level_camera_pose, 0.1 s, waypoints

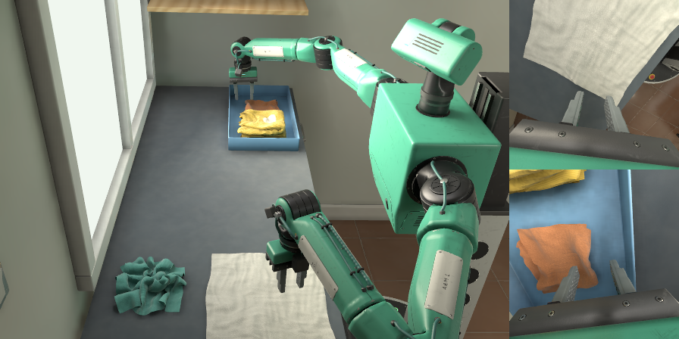R -10 937 1950, 6 100 0, -100 6 -2, 50. L 110 852 825, 0 100 -1, 94 0 35, 34. Base. Camera 1782, 2 55 83, 100 -3 0
R497734737506600500400506498050 L528713456500600499594500535034 B500500500

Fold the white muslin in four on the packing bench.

R501728733489599499401489498037 L528713456500600500594500535034
